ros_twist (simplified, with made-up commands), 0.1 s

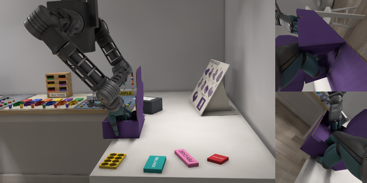R 294 -433 25, 11 1 -99, 0 100 1, 4, tips 18 38 120, 20 56 122, 4 59 122, -12 64 122. L 330 -220 21, 77 10 -63, -10 99 4, 0, tips 15 -35 122, 21 -47 125, 5 -45 123, -11 -43 119. Base. Camera 565 -1689 422, -14 98 -17, 99 13 -5

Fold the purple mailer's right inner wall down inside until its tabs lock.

right_twist: {linear: {x: 0.000, y: -0.004, z: 0.002}, angular: {x: 0.09, y: 0.00, z: 0.01}}
right_gripper: {position: 0.000}
right_thumb: {thumb_x: 0.000, thumb_y: 0.000, thumb_z: 0.000}
right_index: {index_x: 0.000, index_y: -0.009, index_z: -0.004}
right_middle: {middle_x: 0.000, middle_y: 0.000, middle_z: 0.000}
right_ring: {ring_x: 0.000, ring_y: 0.000, ring_z: 0.000}
left_twist: {linear: {x: 0.000, y: 0.000, z: 0.000}, angular: {x: 0.00, y: 0.00, z: 0.00}}
left_gripper: {position: 0.000}
left_thumb: {thumb_x: 0.000, thumb_y: 0.000, thumb_z: 0.000}
left_index: {index_x: 0.000, index_y: 0.000, index_z: 0.000}
left_middle: {middle_x: 0.000, middle_y: 0.000, middle_z: 0.000}
left_ring: {ring_x: 0.000, ring_y: 0.000, ring_z: 0.000}
cmd_vel: {linear: {x: 0.000, y: 0.000}, angular: {z: 0.00}}
